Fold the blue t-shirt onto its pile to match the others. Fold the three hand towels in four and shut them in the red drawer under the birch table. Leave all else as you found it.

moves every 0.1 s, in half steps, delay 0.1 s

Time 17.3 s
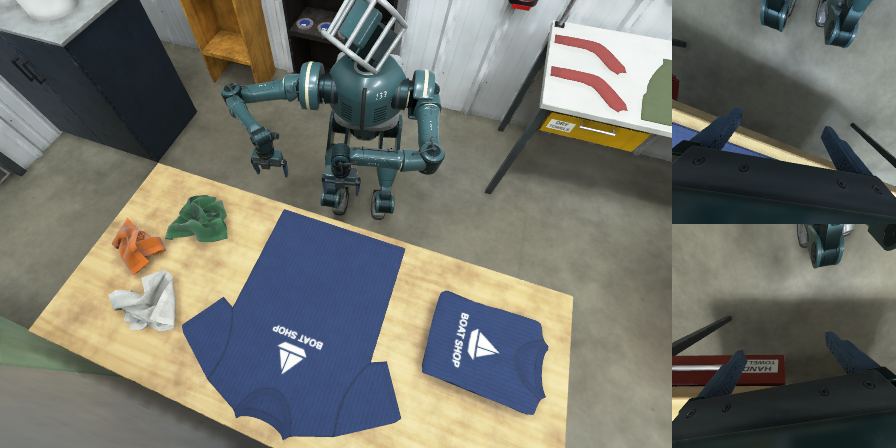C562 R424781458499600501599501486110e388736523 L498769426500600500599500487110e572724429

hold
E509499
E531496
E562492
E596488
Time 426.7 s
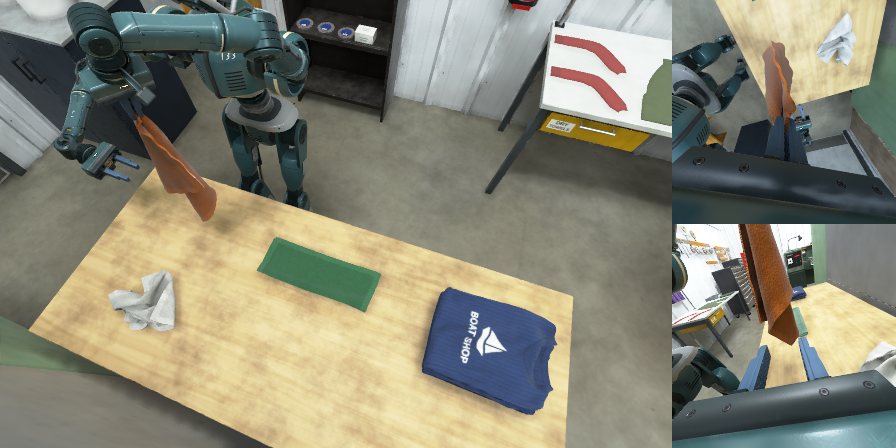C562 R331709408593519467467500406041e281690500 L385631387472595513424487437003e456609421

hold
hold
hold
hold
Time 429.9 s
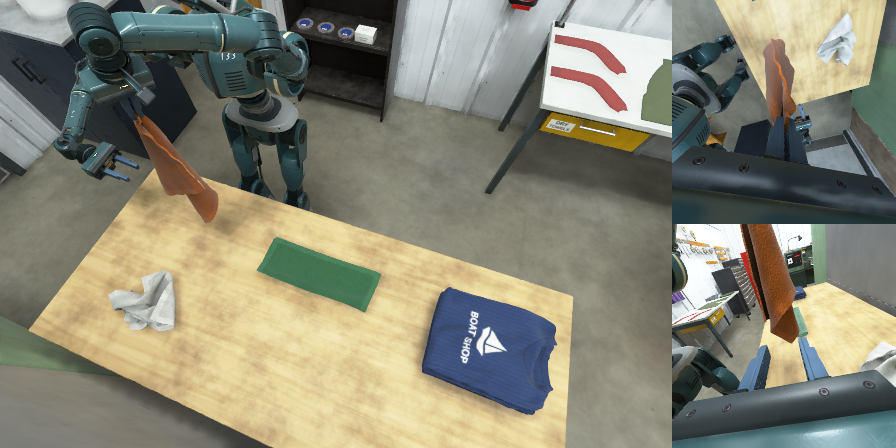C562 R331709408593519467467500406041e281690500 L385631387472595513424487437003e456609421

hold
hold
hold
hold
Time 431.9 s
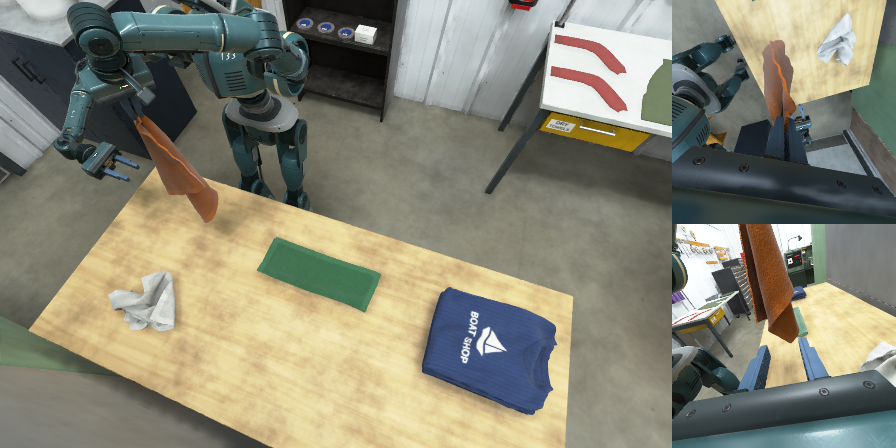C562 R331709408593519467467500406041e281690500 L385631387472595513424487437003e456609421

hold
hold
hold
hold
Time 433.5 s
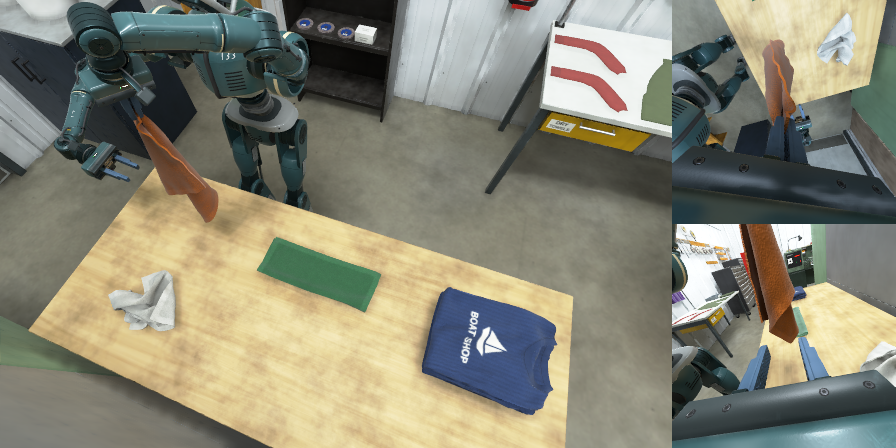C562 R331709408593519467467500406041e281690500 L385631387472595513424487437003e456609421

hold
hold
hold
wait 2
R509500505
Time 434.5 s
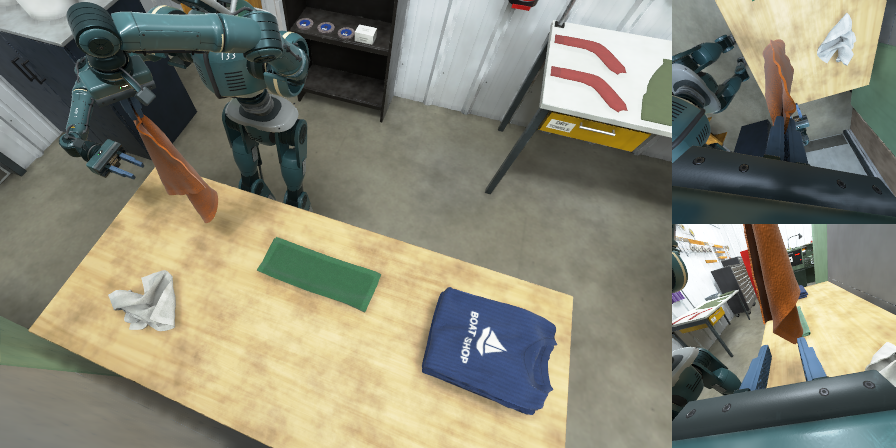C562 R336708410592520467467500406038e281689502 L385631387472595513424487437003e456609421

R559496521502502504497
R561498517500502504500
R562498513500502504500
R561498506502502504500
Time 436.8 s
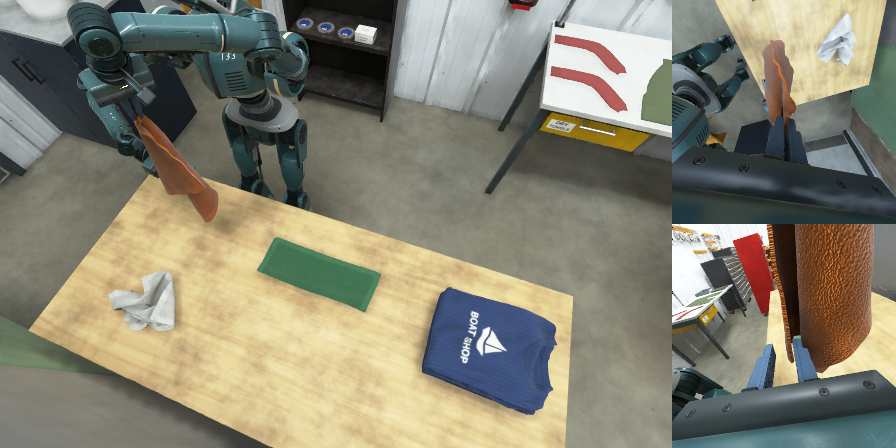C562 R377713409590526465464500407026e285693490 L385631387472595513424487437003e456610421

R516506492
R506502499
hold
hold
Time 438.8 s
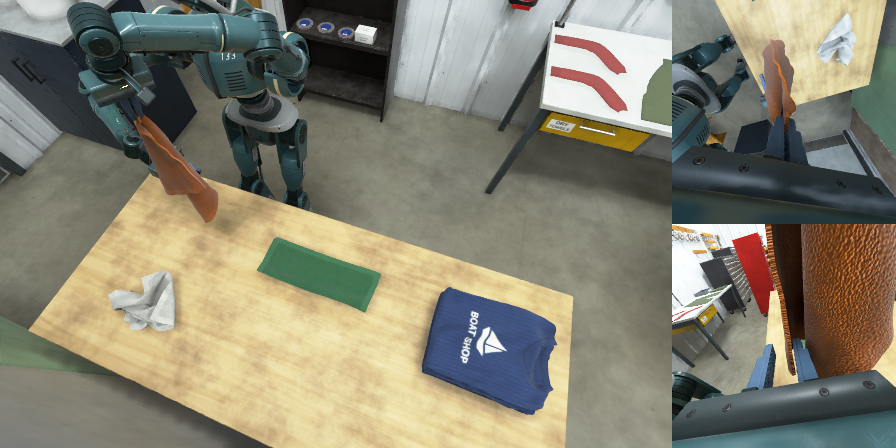C562 R381714408590526465464500407026e287694486 L385631387472595513424487437003e456610421

hold
R499500498498500501487
hold
R498500496500500500477
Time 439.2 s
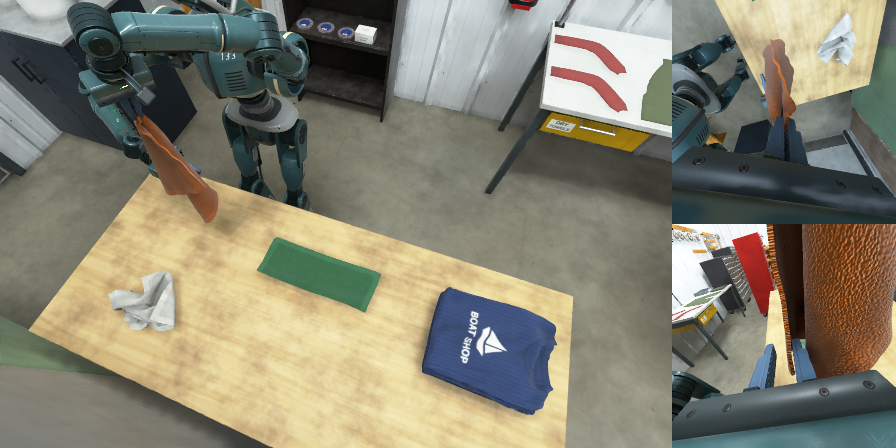C562 R381714407590526465464500407019e287694486 L385631387472595513424487437003e456610421

R497500495
R499500494
hold
hold
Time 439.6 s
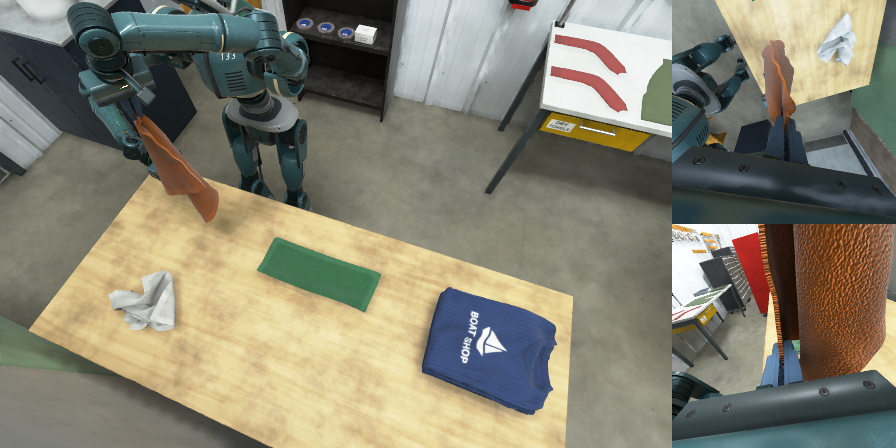C562 R381714406590526465464500407004e287694486 L385631387472595513424487437003e456610421

hold
hold
hold
R490502503502500504500 L506504499500498500500
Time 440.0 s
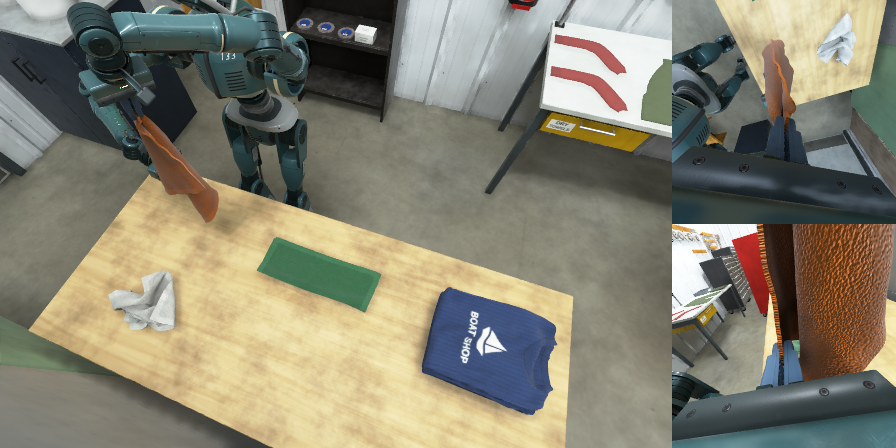C562 R381714406590526465464500407004e287694486 L385631387472595513424487437003e456610421

R478502504504500509500 L513508496501496497500
R466504508505500515500 L523514493500494496500
R456504510508500521500 L530522492499492494500
R448506512509498524500 L535530490498490492500
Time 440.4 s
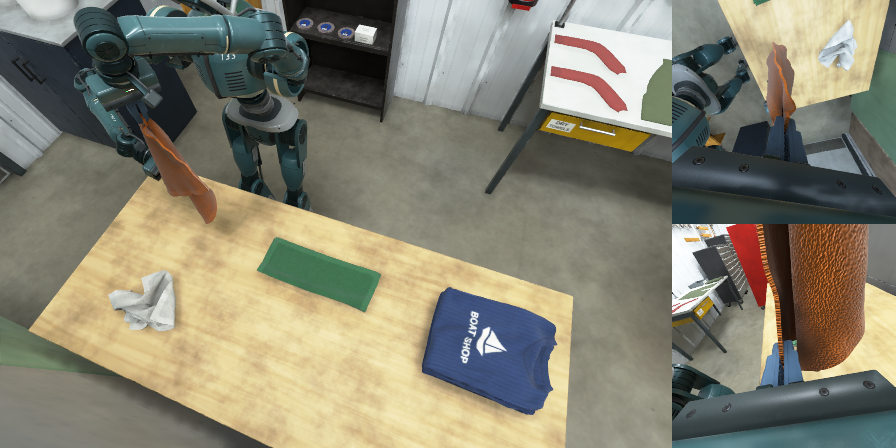C562 R376715407588534466464500407004e285690487 L388634386474596513426488434003e458610420

R443506512511500528500 L540534490498488492500e536496505
R441506511512500530500 L540538490498486492500e536496505
R442504513512500530500 L538540491498486492500e535498503
R445504511512500530500 L535544490499488489500
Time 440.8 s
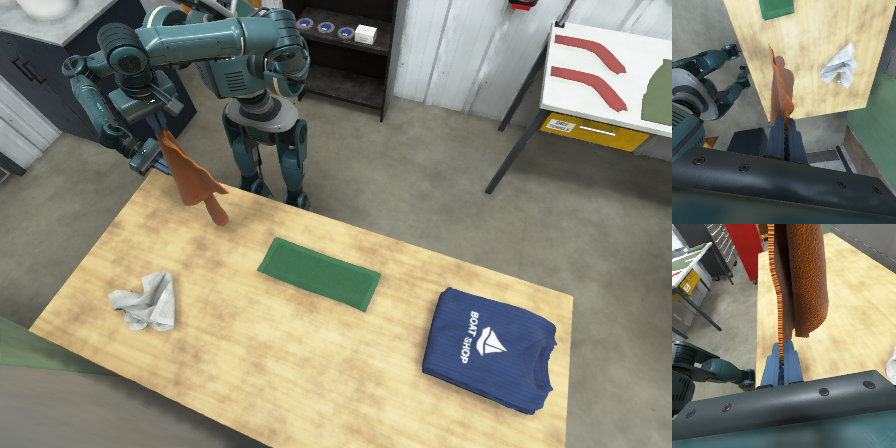C562 R364716410579553470464500407004e282681490 L396641384479597509431492428003e466609421

R445504511512500530500 L531546492499488489500
R446498508512500530500 L530548492498488492500
R449492509512500530500 L532552493498486492500e532514493
R451486508510500531500 L532556493498486492500e533520486
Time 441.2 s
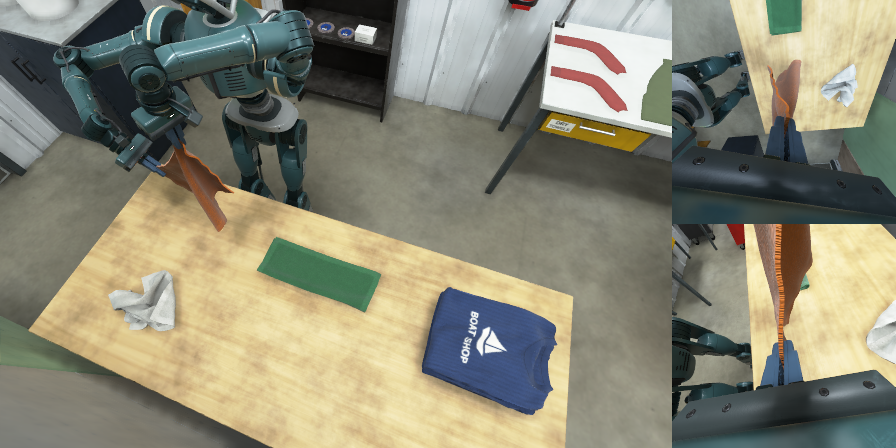C562 R352716412565572475464500407004e280673491 L403651383484599507438495422003e472610421

R452484507510500531500 L530558492498488492500e527518487
R454480506513500532500 L524562495498488492500e523518487
R459478507512500530500 L521564497497486490500e520526482
R462478505512498530500 L515566499497486490500
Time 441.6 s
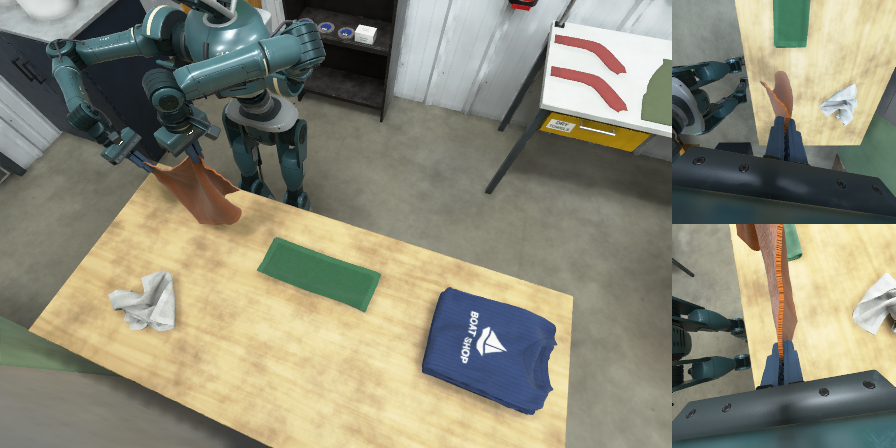C562 R342712414547586481464500407004e280666490 L409664382490599504445498416003e478614418

R466478503512498530500 L511566499498488492500
R467476500512500530500e511462477 L507566501498488492500
R470474501512500530500 L506568504498486492500e504526480
R471472500512500530500 L506570504497486493500
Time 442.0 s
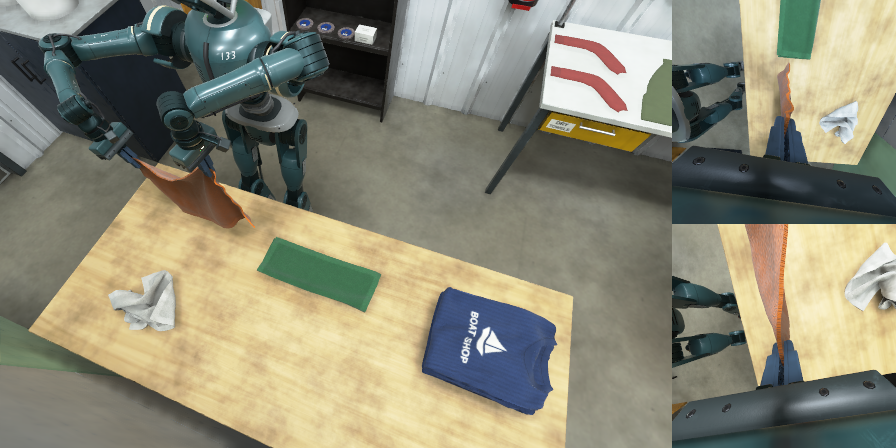C562 R335707415528595489464500407004e282659486 L411678382496600502453500412003e480618415

R475472499510500531500 L505572502497488493500
R479472499509500527500 L504566503497490493500
R482474500509500522500 L504558503497490495500
R487480500509500518500 L504544503498492496500
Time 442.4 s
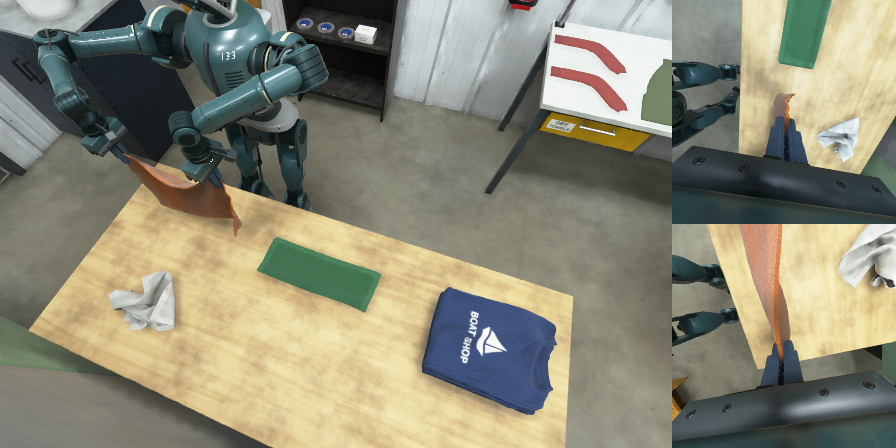C562 R330701415508600497464500407004e286652480 L412693382501600499461500408003e479622412

R492486497506500513500 L503530501498494496500e497514490
L501516502
L500506500
hold
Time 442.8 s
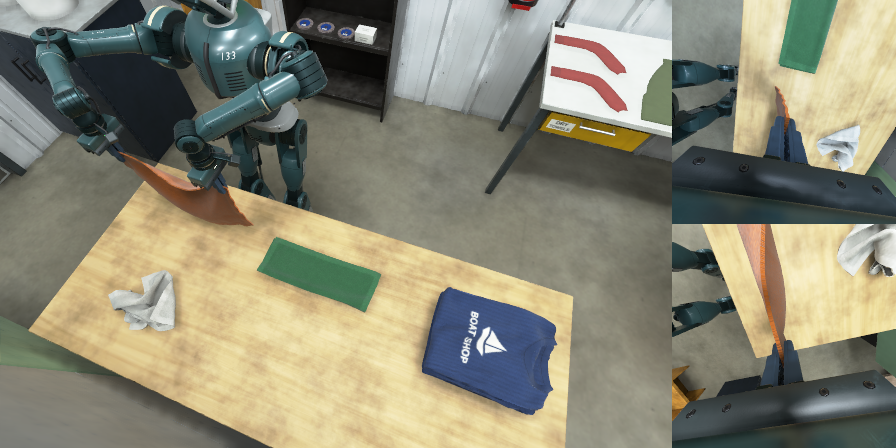C562 R329699414500600500464500407004e288649477 L412699382503600499464500407003e478625410

hold
hold
hold
hold
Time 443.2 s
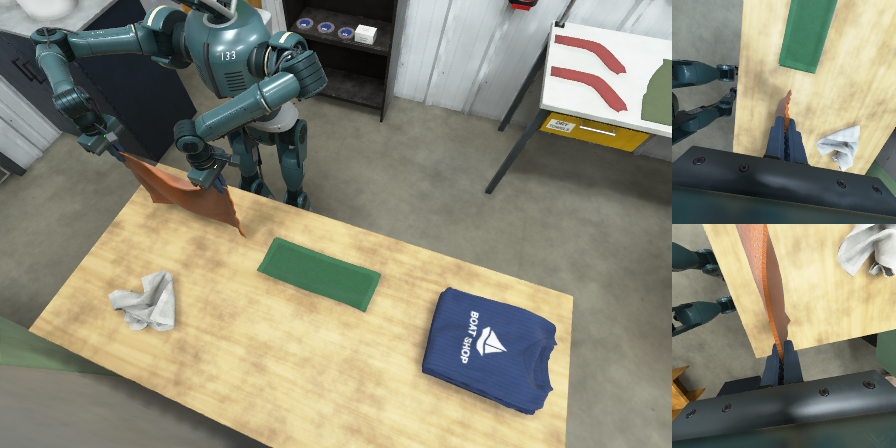C562 R329699414501600500464500407004e288649477 L412699382503600499464500407003e478625410

hold
hold
hold
hold
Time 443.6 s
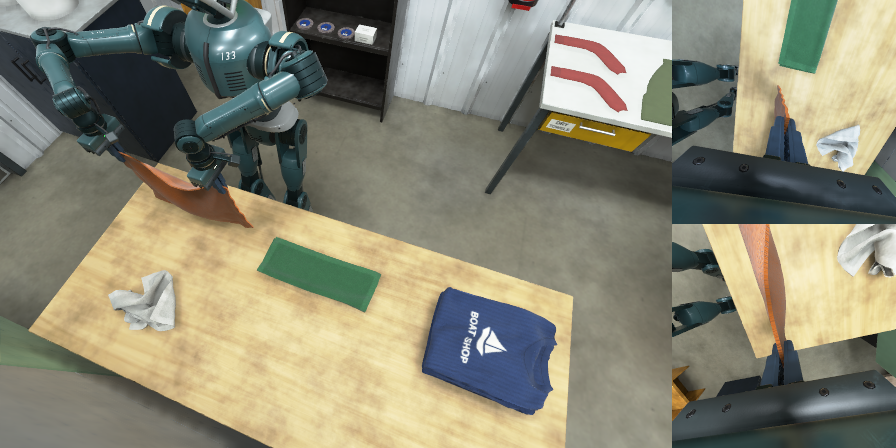C562 R329699414501600500464500407004e288649477 L412699382503600499464500407003e478625410

hold
hold
hold
hold
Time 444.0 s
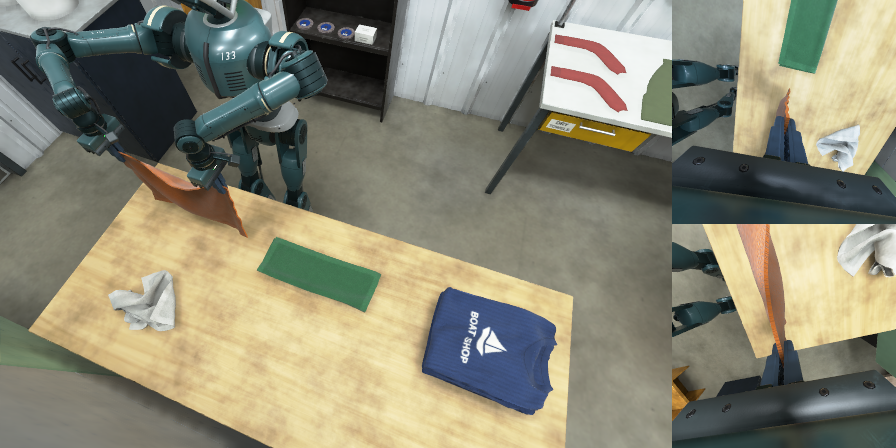C562 R329699414501600500464500407004e288649477 L412699382503600499464500407003e478625410

hold
hold
hold
hold
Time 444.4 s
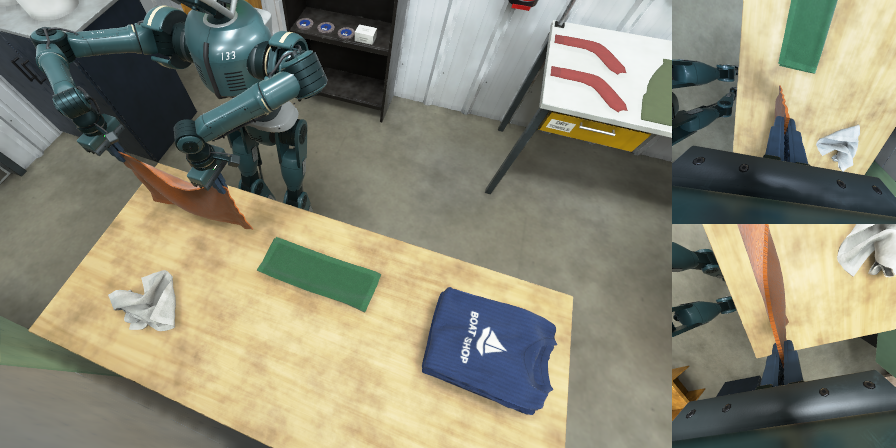C562 R329699414501600500464500407004e288649477 L412699382503600499464500407003e478625410

hold
hold
hold
hold
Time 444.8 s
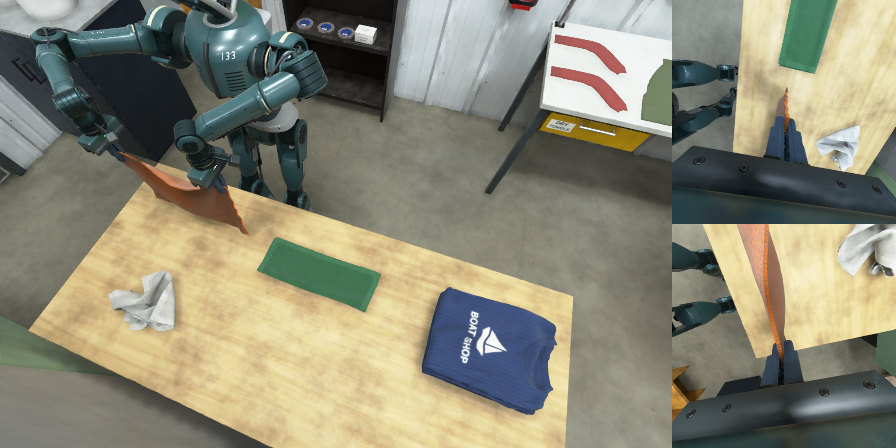C562 R329699414501600500464500407004e288649477 L412699382503600499464500407003e478625410

hold
hold
hold
hold
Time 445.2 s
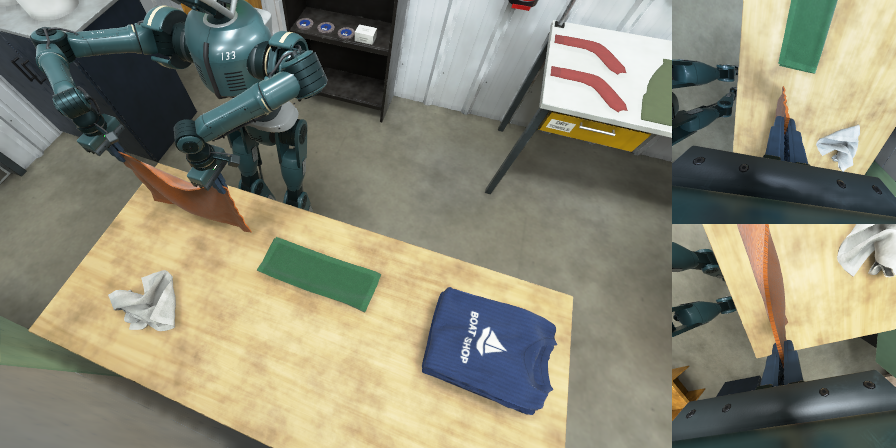C562 R329699414501600500464500407004e288649477 L412699382503600499464500407003e478625410

hold
hold
hold
hold
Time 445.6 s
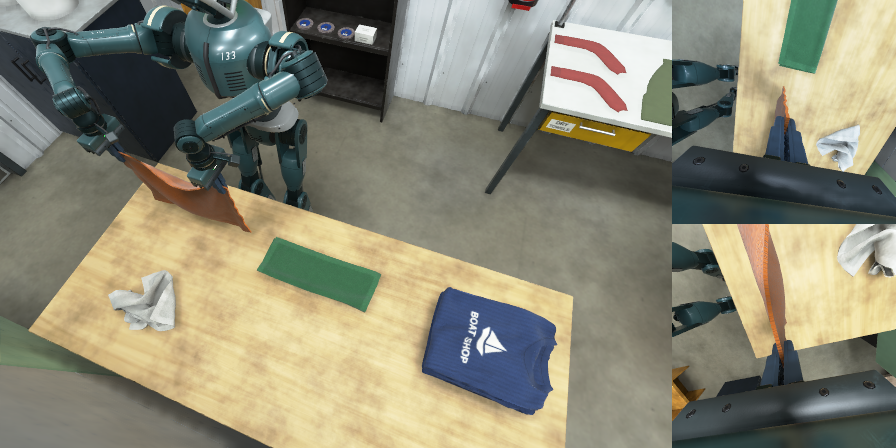C562 R329699414501600500464500407004e288649477 L412699382503600499464500407003e478625410

hold
hold
hold
hold
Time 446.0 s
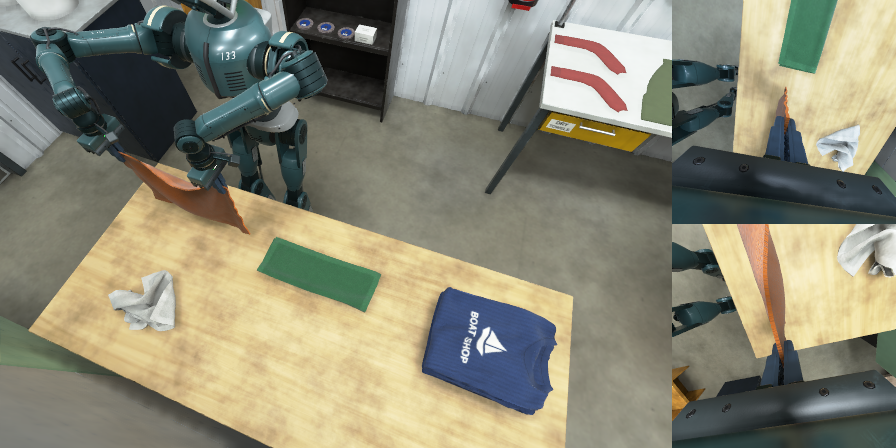C562 R329699414501600500464500407004e288649477 L412699382503600499464500407003e478625410

hold
hold
hold
hold
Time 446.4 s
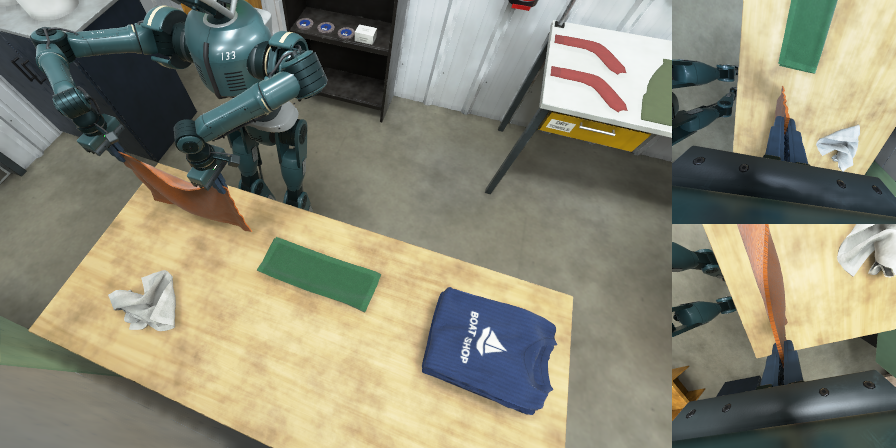C562 R329699414501600500464500407004e288649477 L412699382503600499464500407003e478625410

hold
hold
hold
hold
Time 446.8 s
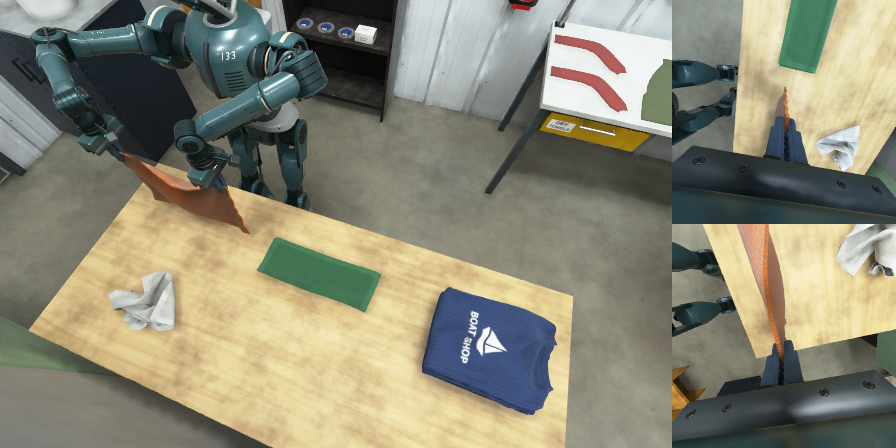C562 R329699414501600500464500407004e288649477 L412699382503600499464500407003e478625410

hold
hold
hold
hold
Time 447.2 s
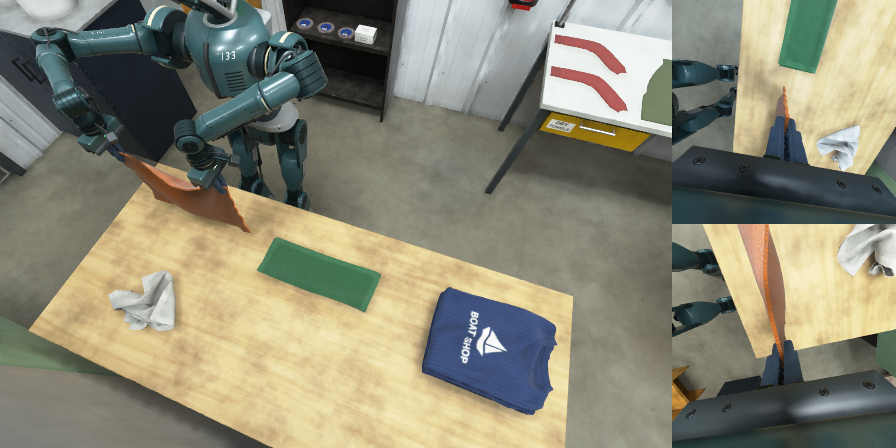C562 R329699414501600500464500407004e288649477 L412699382503600499464500407003e478625410

hold
hold
hold
hold
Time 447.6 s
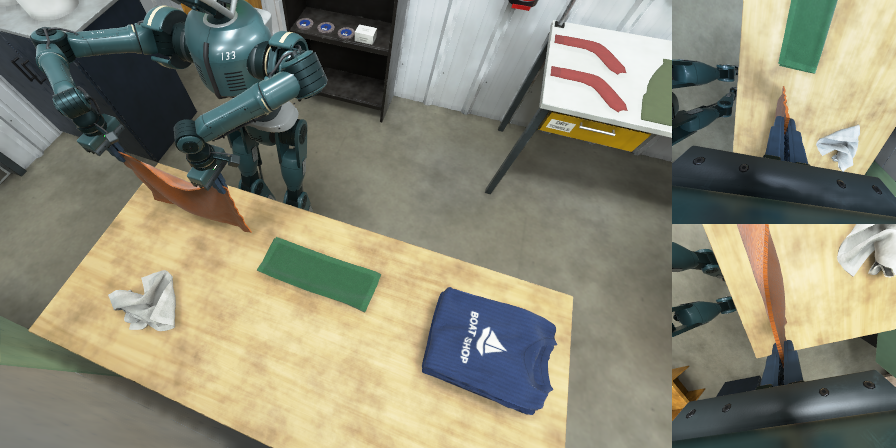C562 R329699414501600500464500407004e288649477 L412699382503600499464500407003e478625410

hold
hold
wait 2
R499506503 L501504502
R498516505 L503512501
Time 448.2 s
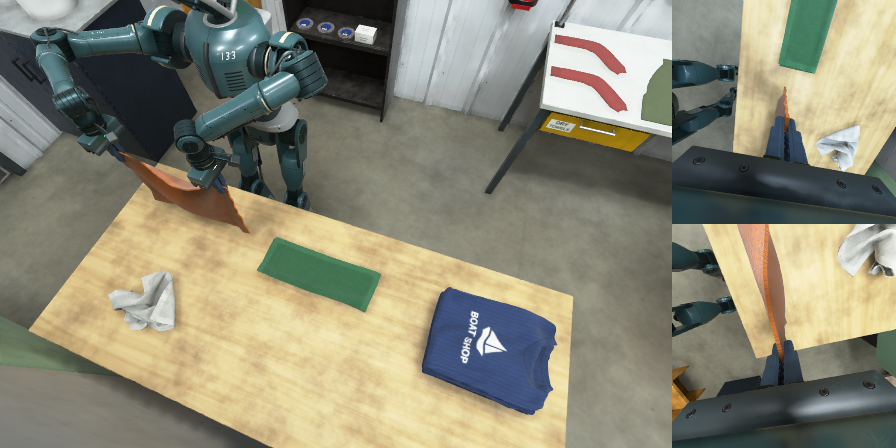C562 R329699414501600500464500407004e288649477 L412699382503600499464500407003e478625410

R496528506 L504520500
R496534506 L506526499499498498500
R496540506 L507532501
R495542504499500503500 L506534499499500498500e503522488
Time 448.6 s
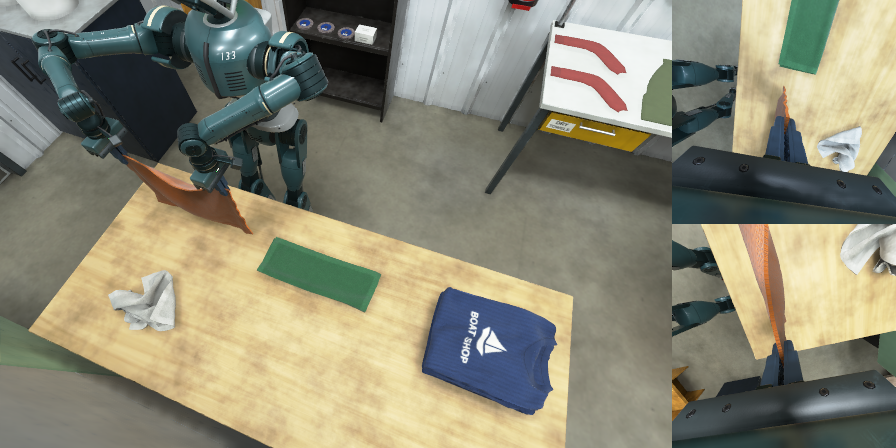C562 R328704415501600500464500407004e287651478 L413702382504600499464500407003e478626409

R494544496 L503538492e502534481
R492544488 L499540485e495532480
R489540477 L492540475
R485538469 L490538469
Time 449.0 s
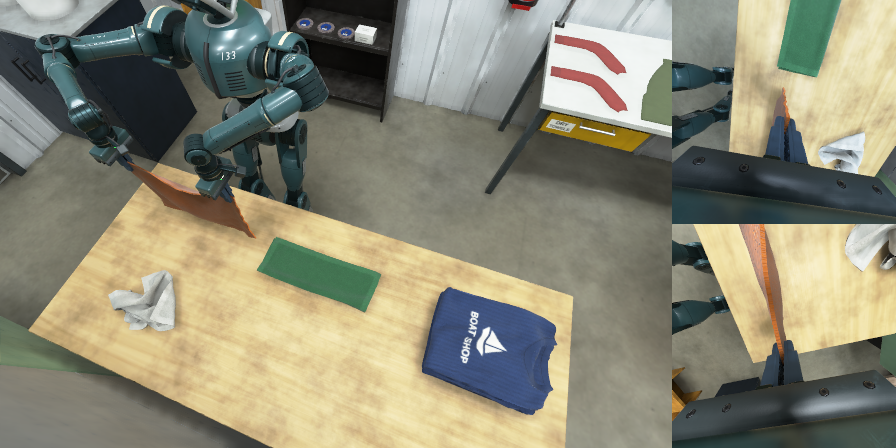C562 R327713415499600500464500407004e286655478 L414710381505600498464500407003e478631406

R486534467 L488536466
R485532465496498502500 L487532464496500502500
R484528463 L484528463
R484526461494500501500 L484526461495500503500
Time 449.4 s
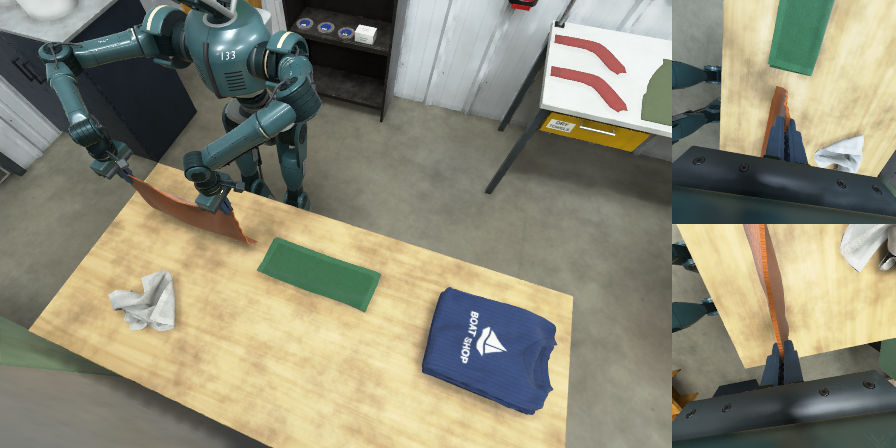C562 R324721408499600499464499407004e288658473 L412718374504600498464499407003e474636402

R485526460494500501500 L484526461495498503500e481528487
R485528460495500503500 L485526460494498501500e484538485
R486528462495500503500e513508481 L486528462494500501500
R485530465495500503500 L485530465495500503500
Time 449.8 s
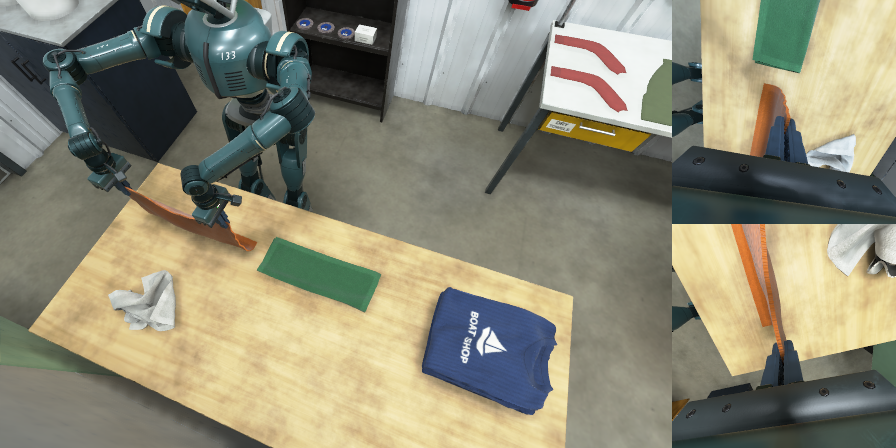C562 R321726400498600496464496407004e291661469 L408724366503600494465496407003e470642400

R486530467495500503500 L485532465495500503500
R486532467495500503500 L486532467495500503500
R488532466493500503500 L486532467495500503500
R486534467493500503500 L486534467493500503500
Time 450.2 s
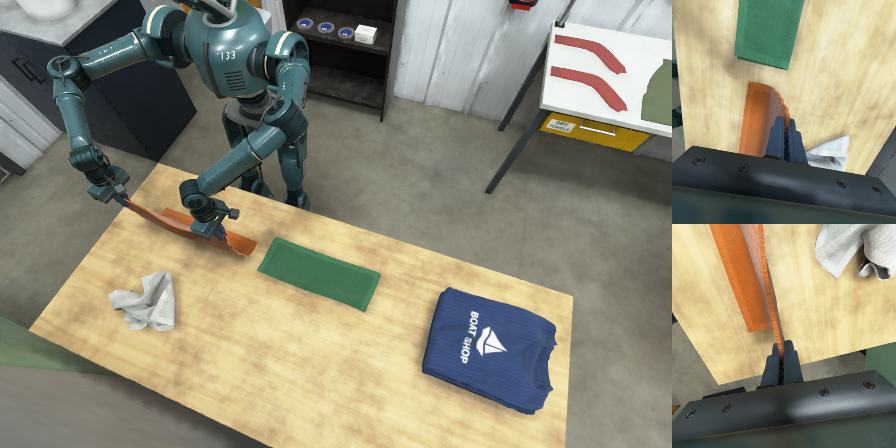C562 R318733392497600493464492407004e294664465 L405730358502600491465492407003e465648398

R487534468494500501500 L487536468493500503500
R487534468494500501500 L490536469495500503500
R490536469493500503500 L487536468495500503500
R488538470493500503500 L488536470495500503500
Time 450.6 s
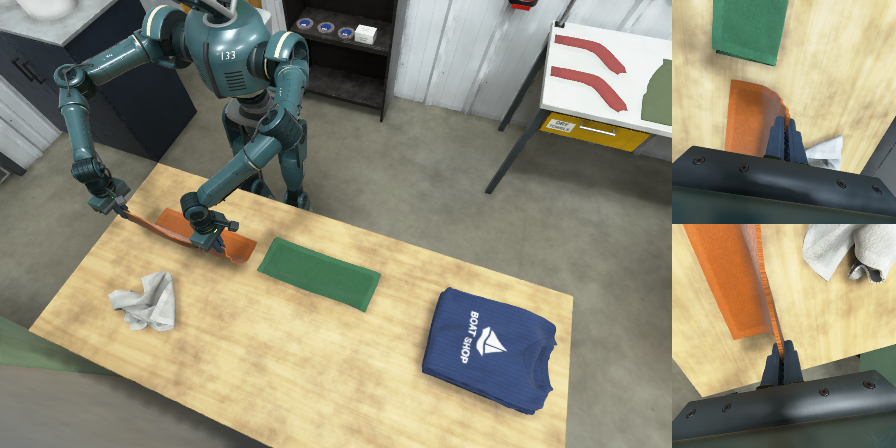C562 R315740385496599489464488407004e297669461 L403738352500599487465488407003e461654396

R490534474495500503500 L488534475495500503500
R491530478496500502500 L491530478494500501500
R494522483496498502500 L494522483
R495514489496500502500 L497516488496500502500
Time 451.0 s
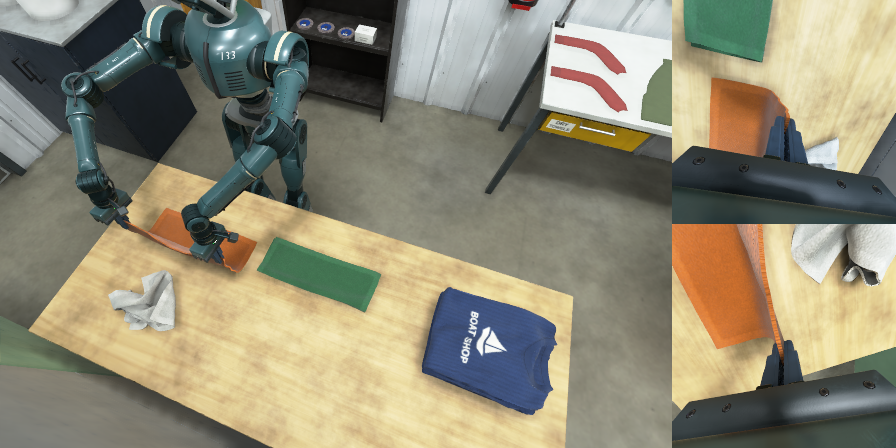C562 R313748380494599485464484408004e300673458 L401745346499599483465484408003e456660396

R497508495 L497508493
hold
hold
hold
